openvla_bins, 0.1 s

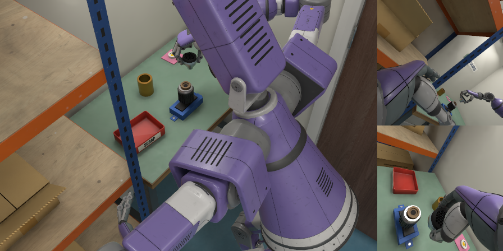R 2 -231 1472, 3 64 77, -100 5 0, 42, tips 15 16 125, 23 73 125, 7 73 126, -10 41 58. L -98 204 1056, 47 -67 58, 88 40 -26, 96, tips 15 12 123, 21 -106 124, 4 -106 125, -13 -107 122. Base. Camera 1170, -3 -64 -77

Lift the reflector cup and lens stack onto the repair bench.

131 128 141 128 128 128 72 128 128 128 128 128 128 128 128 128 128 129 127 128 128 128 128 128 128 255 128 128 128 128 128 128 128 128 128 128 128 128 128 128 128
